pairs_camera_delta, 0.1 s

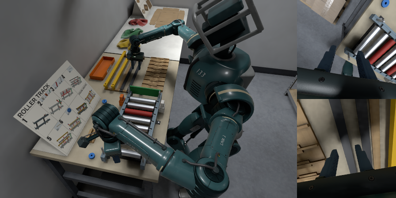R -89 -226 1356, 0 71 71, -98 -15 15, 37. L -114 193 671, 1 68 73, -18 -72 68, 45. Base. Camera 843, 0 -71 -70

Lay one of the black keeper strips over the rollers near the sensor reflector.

R: position x=+0 y=+12 z=+12 | L: position x=-7 y=-15 z=+4 rotation rx=+4.3 ry=-11.8 rz=-15.3 | base forward=+0 left=+0 turn_left=+0.0
